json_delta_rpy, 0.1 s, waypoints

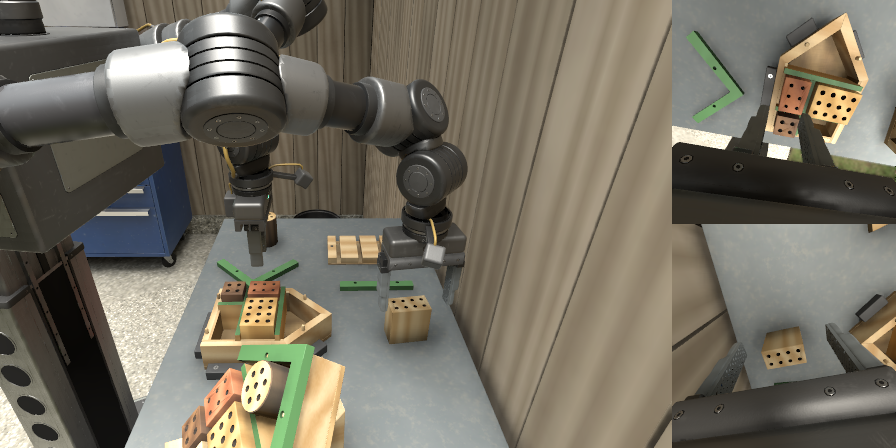R 659 -92 983, 1 0 -100, -96 -27 -1, 95. L 387 -19 998, 1 0 -100, 15 -99 0, 36. Base. Camera 590 -610 1392, -10 87 -48, 99 12 1

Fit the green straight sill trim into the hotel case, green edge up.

{"right": {"position": {"x": 1.2, "y": 0.3, "z": -1.0}, "rotation": {"roll": 0.1, "pitch": 0.2, "yaw": -0.3}}, "left": {"position": {"x": 37.3, "y": 20.5, "z": -3.2}, "rotation": {"roll": -0.1, "pitch": 0.6, "yaw": 0.8}}, "base": {"forward": 0.5, "left": 0.0, "turn_left": 0.0}}
